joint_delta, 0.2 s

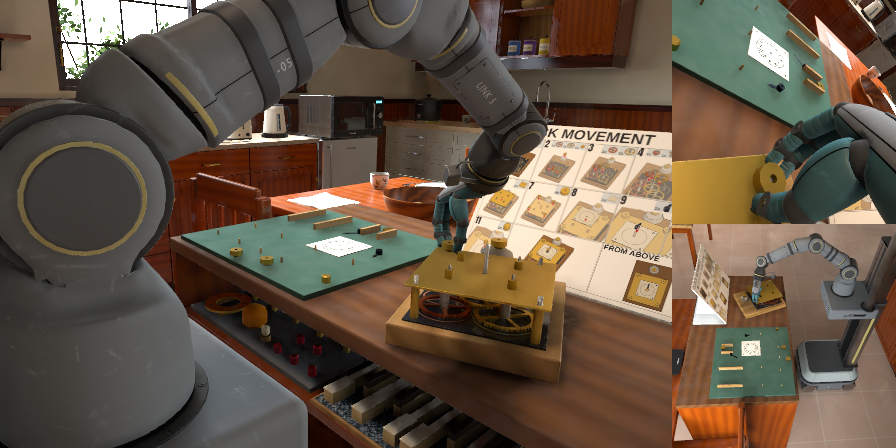R joints 10 50 11 70 35 51 -88, 601 80 98, 0 2 -100, 43 90 1, 20, tips 12 19 105, 20 53 105, 6 51 106. Torso joints 591. Base. Camera -28 -344 323, 65 71 -26, 74 -67 1

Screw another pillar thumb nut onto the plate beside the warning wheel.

R456402460666556285670482t502517496i499493498m499494497 B500500500
